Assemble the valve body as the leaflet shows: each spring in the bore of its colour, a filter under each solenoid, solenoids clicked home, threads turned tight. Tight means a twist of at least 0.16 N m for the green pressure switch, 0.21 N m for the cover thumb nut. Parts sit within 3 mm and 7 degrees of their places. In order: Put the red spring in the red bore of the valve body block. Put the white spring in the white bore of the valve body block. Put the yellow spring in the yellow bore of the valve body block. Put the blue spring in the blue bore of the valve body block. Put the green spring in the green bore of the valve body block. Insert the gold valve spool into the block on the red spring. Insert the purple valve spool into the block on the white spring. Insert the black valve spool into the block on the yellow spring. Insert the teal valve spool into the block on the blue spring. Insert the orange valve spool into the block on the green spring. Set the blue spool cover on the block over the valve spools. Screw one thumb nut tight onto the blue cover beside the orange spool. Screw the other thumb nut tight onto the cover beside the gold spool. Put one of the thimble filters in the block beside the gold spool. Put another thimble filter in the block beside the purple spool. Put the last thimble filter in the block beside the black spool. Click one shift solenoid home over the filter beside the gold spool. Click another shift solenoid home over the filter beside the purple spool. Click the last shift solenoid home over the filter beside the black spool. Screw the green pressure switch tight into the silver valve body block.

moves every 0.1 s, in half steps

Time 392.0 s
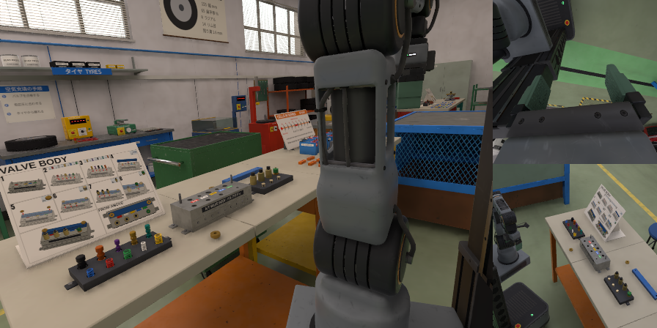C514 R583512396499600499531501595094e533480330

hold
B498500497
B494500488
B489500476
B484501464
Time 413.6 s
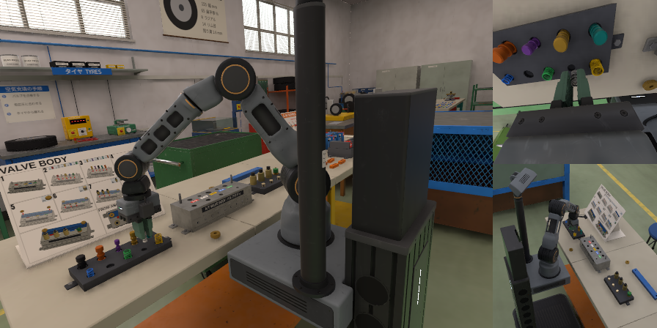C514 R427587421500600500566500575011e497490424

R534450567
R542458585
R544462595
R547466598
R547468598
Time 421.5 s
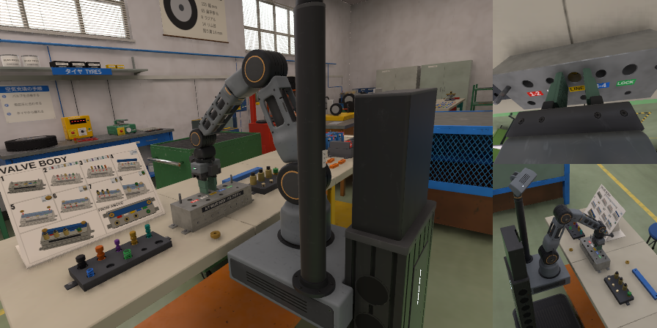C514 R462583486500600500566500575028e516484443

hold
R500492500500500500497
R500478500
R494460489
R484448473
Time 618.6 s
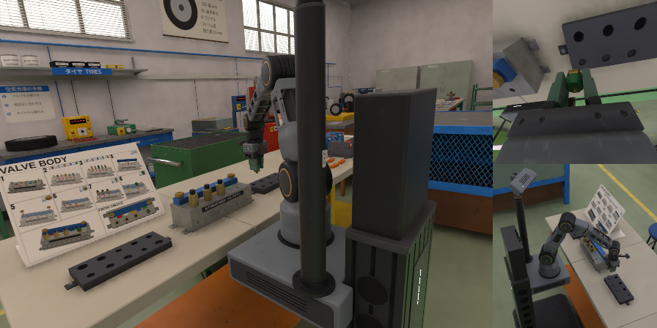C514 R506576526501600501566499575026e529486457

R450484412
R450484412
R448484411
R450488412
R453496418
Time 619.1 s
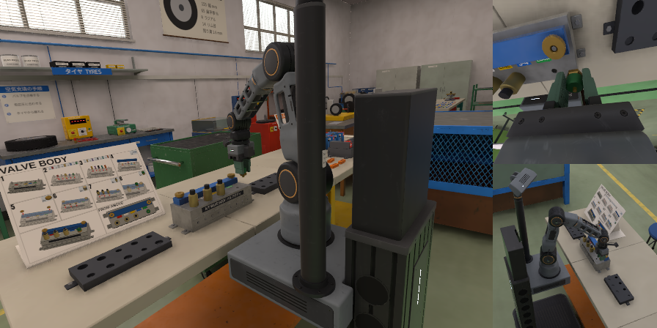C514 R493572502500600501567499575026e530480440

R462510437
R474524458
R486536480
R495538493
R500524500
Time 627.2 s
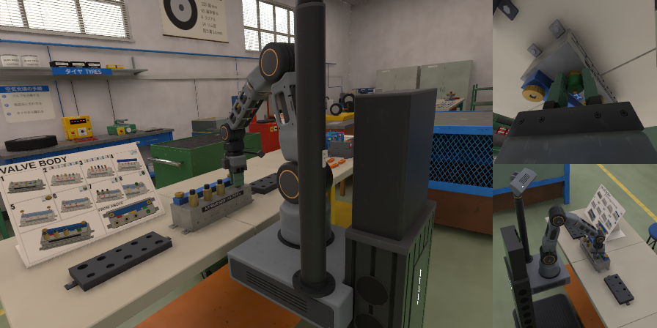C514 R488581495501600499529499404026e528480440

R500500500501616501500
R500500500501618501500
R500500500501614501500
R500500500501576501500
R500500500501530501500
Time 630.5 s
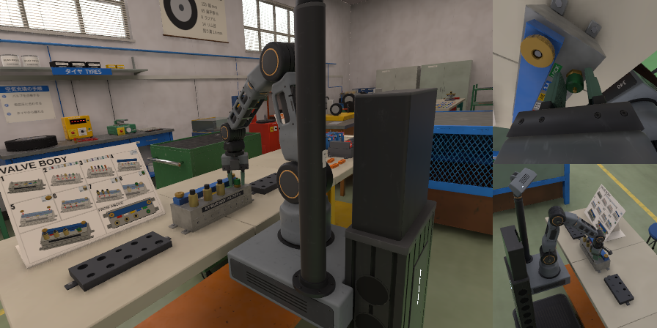C514 R488581495500600500600500509033e528480439

R500500500501392499500
R500500500500392500500
R500500500500390500500
R500500500501390499500
R500498500501392499500
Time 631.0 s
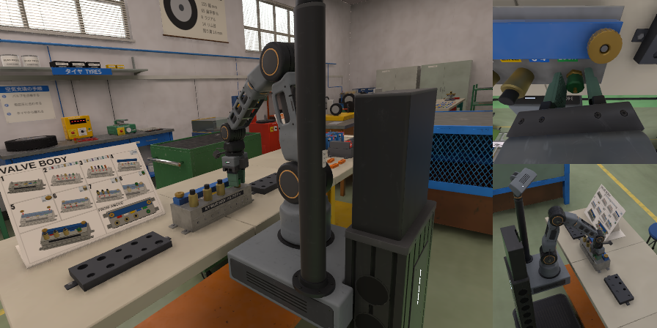C514 R488581495500600500543500590033e528480439

R500498500501390499500
R501500501501390499500
R500500500500392500500
R500500500499392499500
R500500500501390499500
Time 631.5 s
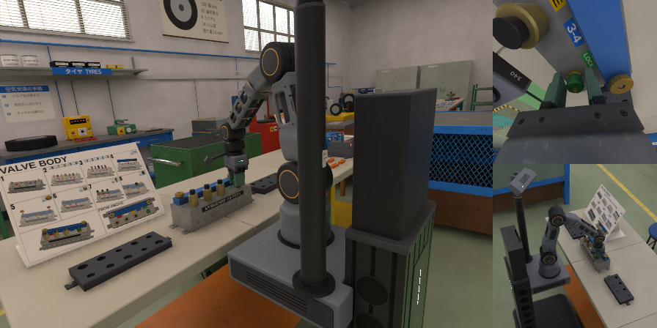C514 R488580495500600500443500582033e528480439

R500500500501390499500
R500500500501392499500
R499500501500390500500
R500500500500390500500
R500500500501392499500
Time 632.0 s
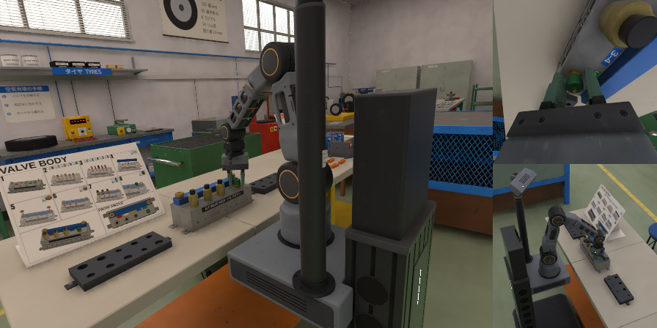C514 R488581495500600500400500493033e528480439

R500500500501408499466
R500500500500450500500
hold
hold
hold
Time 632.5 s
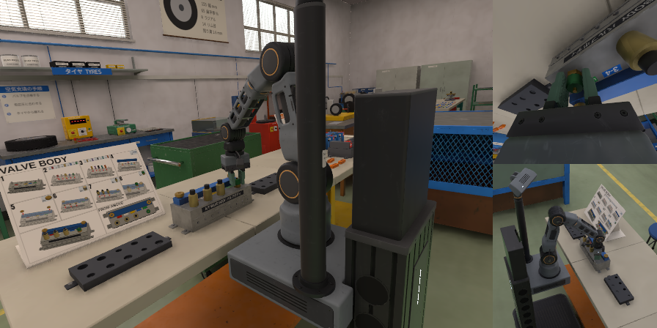C514 R488581495500600500408500461025e528480439

hold
R500500500500518500500
R500500500500560500500
R500500500499594501500
R500500500499606501500
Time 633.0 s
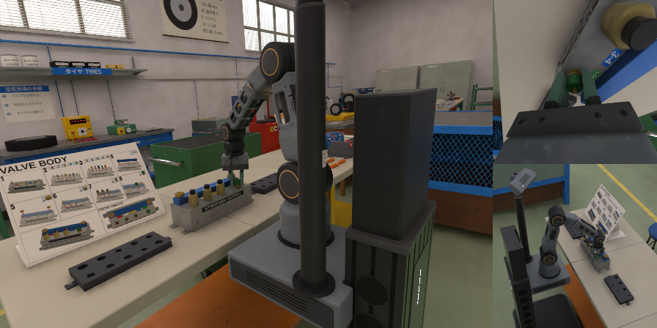C514 R488581495500600500401500511025e528480439

R500500500499610501500
R500500500499610501500
R500500500500610503500
R500500500500610503500
R500500500500610503500
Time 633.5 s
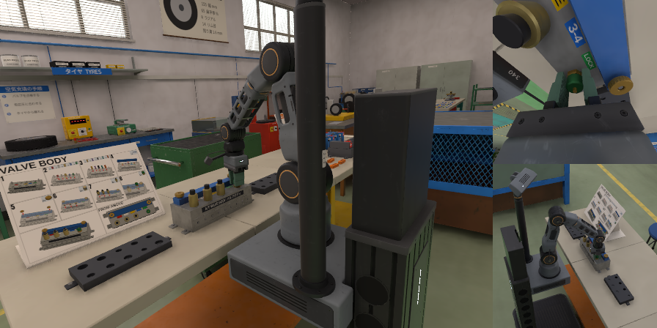C514 R488581495500600500460500592025e528480439

R500500500500610500500
R500500500500608500500
R500500500500608503500
R500500500499610501500
R500500500499610501500
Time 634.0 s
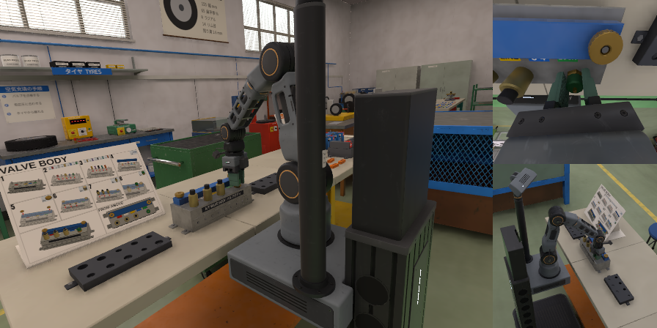C514 R488581495500600500558500581025e528480439

R500500500499610501500
R500500500499610501500
R500500500499610501500
R500500500500610503500
R500500500500608503500
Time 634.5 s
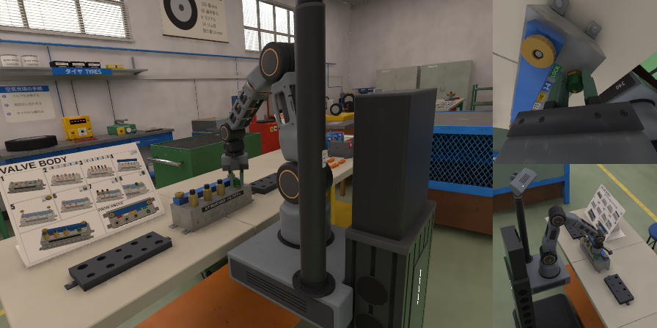C514 R488581495501600500600499490025e528480440

R500500500500608503500
R500500500500610503500
R500500500500610503500
R500500500500608503500
R500500500500610503500
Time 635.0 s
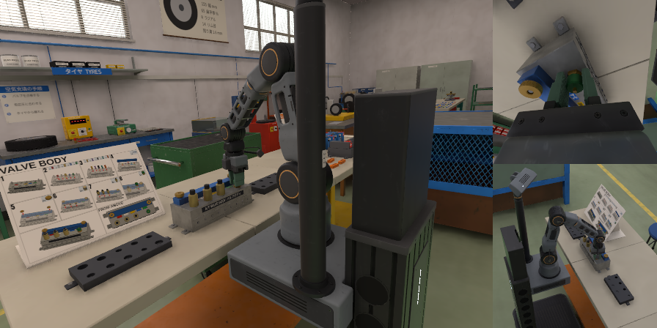C514 R488581495500600500542499409025e528480440

R500500500501610501500
R500500500500608500500
R500500500500610503500
R500500500501610501500
R500500500500592500500
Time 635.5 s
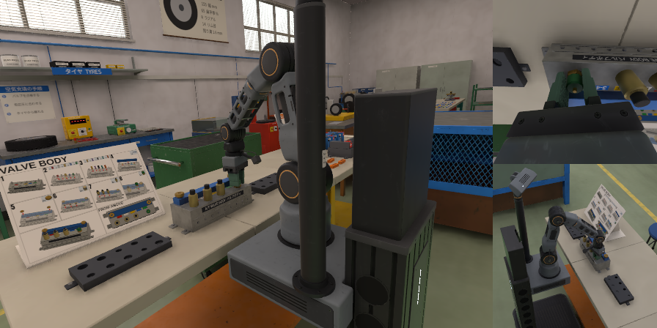C514 R488581495500600500444500417025e528480440

R500500500499550501500
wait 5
R500502500500500500500
hold
hold
R500502500500500500510
R500502500500500500509
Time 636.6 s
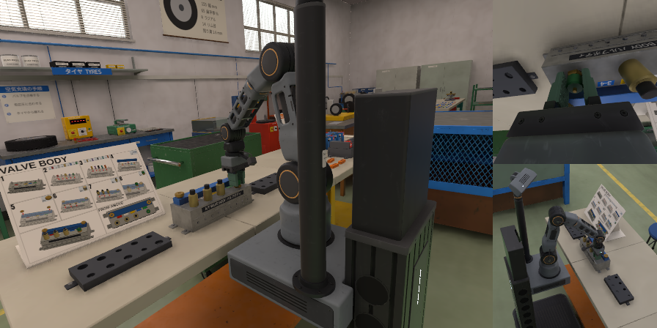C514 R488581495500600500434500425025e528480440

hold
hold
R500500500500482500500
R500500500500440500500
R500500500500406500500
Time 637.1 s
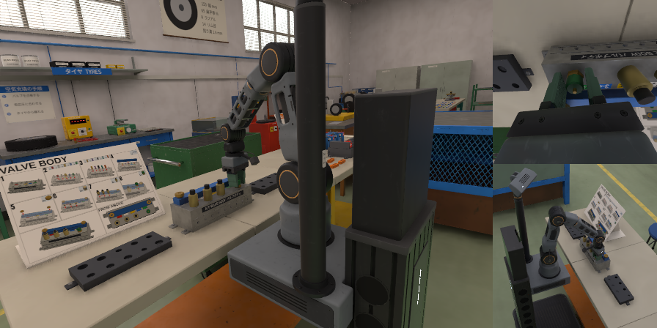C514 R488581495500600500451500413034e528480440

R500500500500394500500
R500500500500390500500
R500500500501390499500
R500498500501390499500
R500498500500390500500
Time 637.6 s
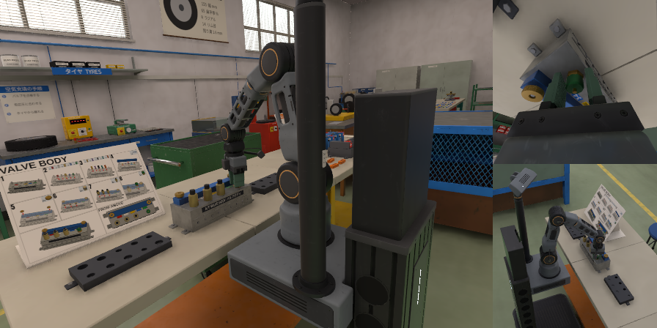C514 R488581495500600500549500413034e528480440

R500500500500390500500
R500500500501392499500
R500500500501392499500
R500500500500390500500
R500500500499390499500
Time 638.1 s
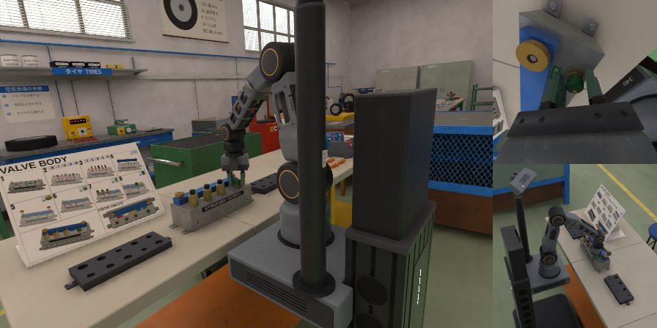C514 R488581495500600500600500499034e528480439

R500500500501390499500
R499500501501392499500
R500500500501392499500
R500500500500392500500
R500500500500390500500
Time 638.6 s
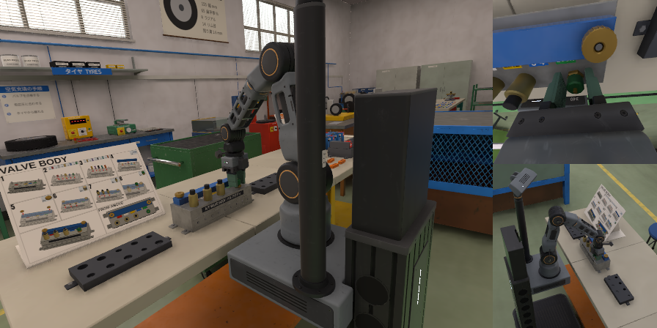C514 R488581495500600500552500586034e528480439

R500500500501390499500
R500500500501392499500
R500500500501392499500
R501500501501390499500
R500500500500390497500
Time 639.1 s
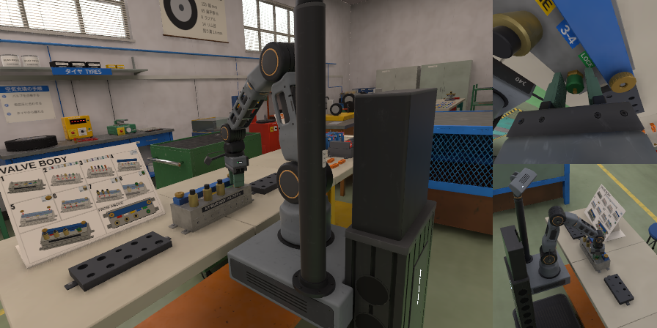C514 R488581495500600501452499588034e528480439

R500500500499390499500
R500500500500392500500
R500500500500392500500
R500500500501390499500
R500500500501390499500
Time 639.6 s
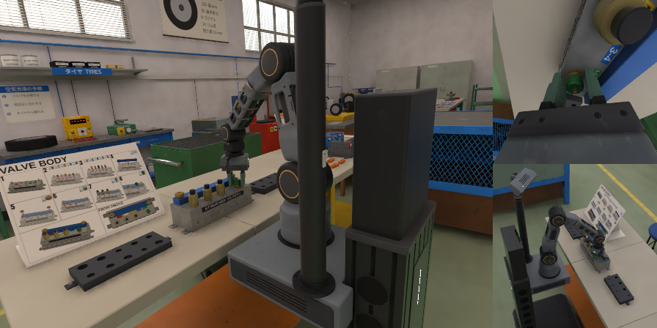C514 R488581495500600500400500503034e528480440

R500500500500408500466
R500500500500450500500
hold
hold
hold
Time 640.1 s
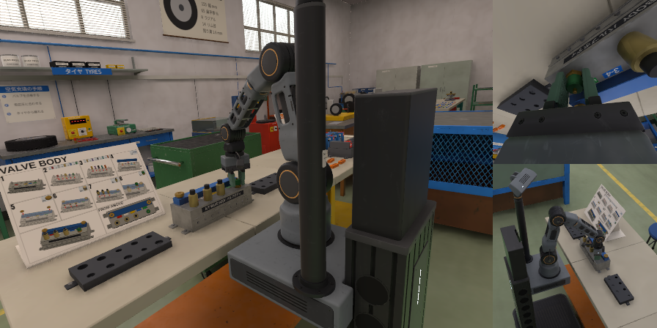C514 R488581495500600500408500461026e528480440

hold
R500498500500518500500
R500500500499564501500
R500500500499602501500
R500500500499614501500
